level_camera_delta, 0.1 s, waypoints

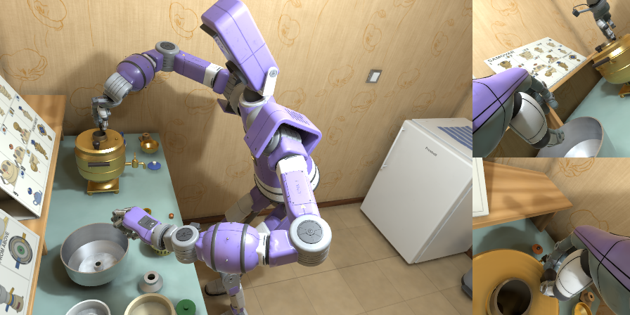R -405 663 1077, -1 100 -1, -71 0 70, 17, tips 15 30 124, 23 62 125, 6 63 126, -10 42 56. L -197 708 630, -58 77 28, 69 64 -34, 34, tips 15 -23 124, 24 -71 125, 6 -71 125, -10 -40 66. Base. Camera 909, 9 56 83, 99 -16 0

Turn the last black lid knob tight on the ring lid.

R500501501500557499486t501517495i499492497m500491497r500499500 L500500501500501500499t500500500i500500500m500499500r500500500 B500500500
